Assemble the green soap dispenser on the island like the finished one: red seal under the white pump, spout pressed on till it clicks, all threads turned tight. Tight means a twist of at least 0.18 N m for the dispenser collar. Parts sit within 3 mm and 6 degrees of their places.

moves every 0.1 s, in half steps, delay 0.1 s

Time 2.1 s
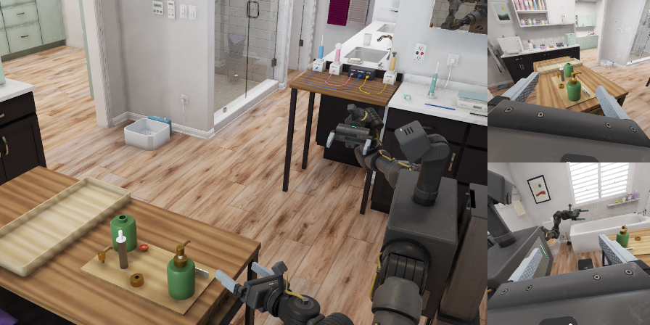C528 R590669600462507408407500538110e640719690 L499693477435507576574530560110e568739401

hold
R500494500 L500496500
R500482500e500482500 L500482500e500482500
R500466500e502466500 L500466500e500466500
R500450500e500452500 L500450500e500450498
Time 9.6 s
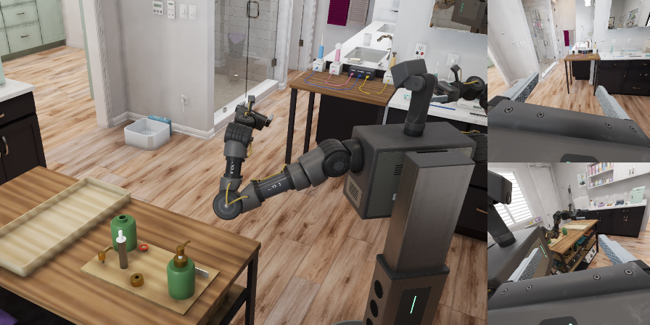C528 R670646679402507479479500598110e775696682 L517670684526507596592530473110e494716584

B569504560
B571504561
B573504560
B573504562
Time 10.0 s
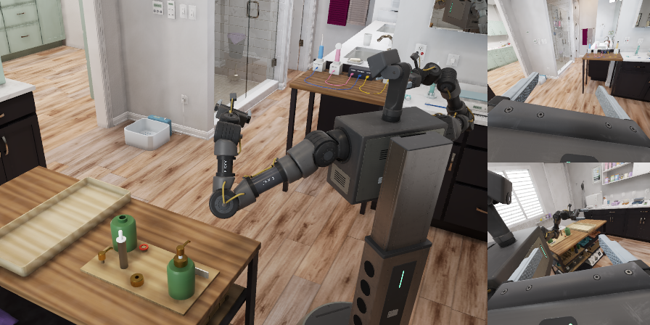C528 R645646711408507462462500592110e748696732 L494670688508507599595530490110e489716586

B575505564
B575505564
B576505564
B576505563
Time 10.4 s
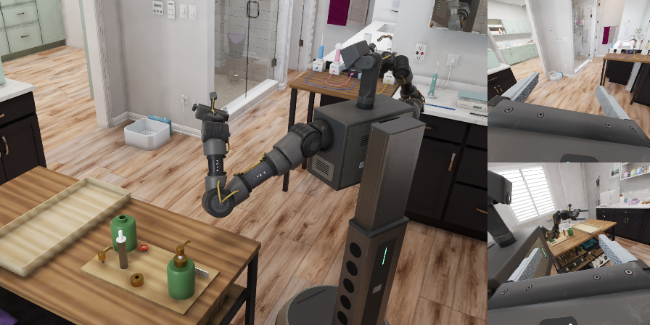C528 R613646740417507445445500583110e710696780 L469670688489507599595530509110e484716587

B575505563
B574505563
B572505561
B573505560
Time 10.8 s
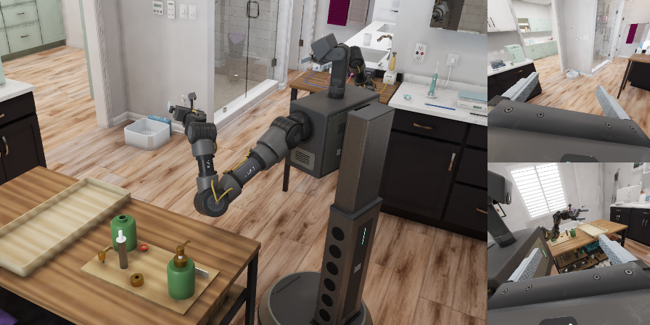C528 R575646762429507430429500571110e663696821 L444670683470507595592530527110e479716586

B570504558
B567504556
B565504555
B564504554
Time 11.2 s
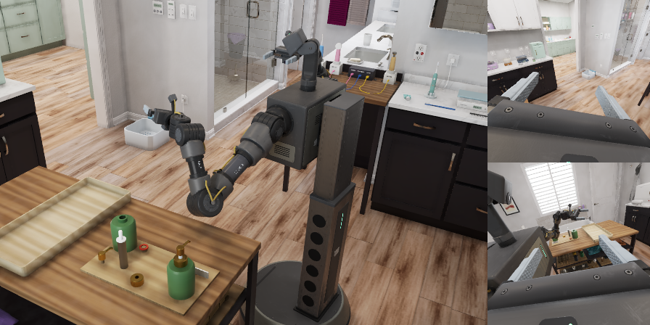C528 R537646776443507418418500557110e612696850 L422670674453507588585530543110e474716586

B560504550
B558504548
B555503544
B551503539
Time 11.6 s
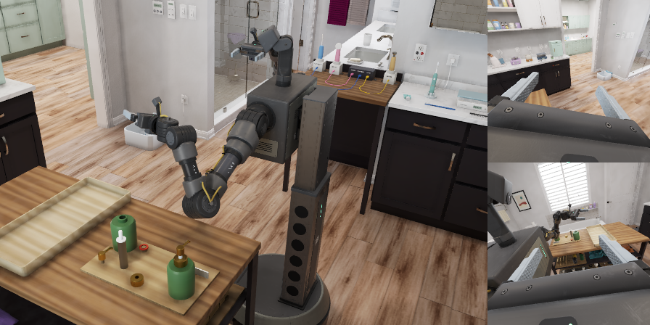C528 R501646781458507410410500543110e562696867 L405670662439507579577530557110e471716583

B547502536
B543502533
B539501529
B535501526
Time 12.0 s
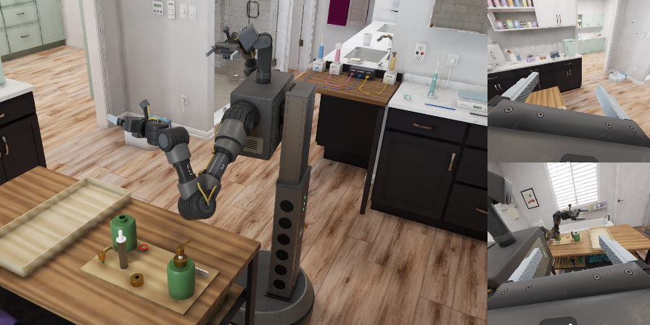C528 R475646782469507405405500531110e523696874 L393670652430507571570530565110e467716582

L500500500 B530501522
B526501519
L502498500 B522501514
B517500511
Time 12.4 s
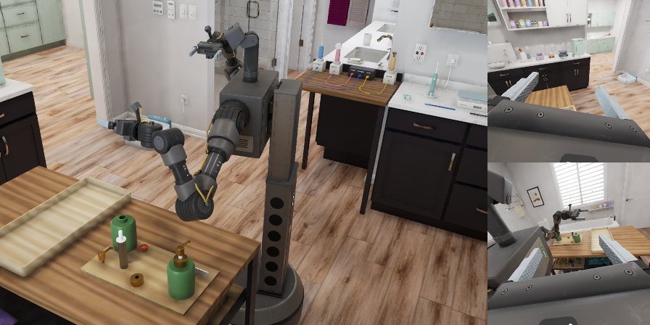C528 R458646780476507403403500524110e497696877 L386670645425507566564530570110e466716580

B512500507
L504498502 B507500505
R506498500
hold
